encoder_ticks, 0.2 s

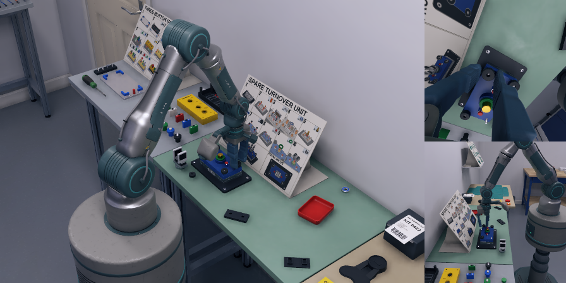R joints 0 35 117 -1 28 -89, 508 -1 933, 0 -1 -100, -100 0 0, 29. Torso joints 260. Base. Camera -745 -1081 2218, 59 56 -58, 68 -74 -2
2047,2446,3382,2038,2361,1037,29,260,0,0,2048

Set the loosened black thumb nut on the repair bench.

2040,2453,3374,2049,2368,1369,29,260,0,0,2048
